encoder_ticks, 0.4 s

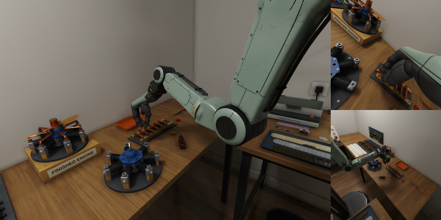R joints 16 9 100 14 -74 -24, 618 -85 116, 0 -1 -100, 99 14 0, 3, tips 19 44 148, 31 66 150, 8 66 149, -13 52 67. Torso joints 734. Base. Camera 51 380 475, 62 -68 -38, -75 -66 -5
2227,2150,3181,2208,1202,1777,3,19,44,148,31,66,150,8,66,149,-13,52,67,734,0,0,2048

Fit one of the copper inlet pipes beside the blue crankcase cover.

2188,2183,3134,2407,1054,1409,0,21,63,142,29,57,146,7,58,145,-13,52,67,734,0,0,2048
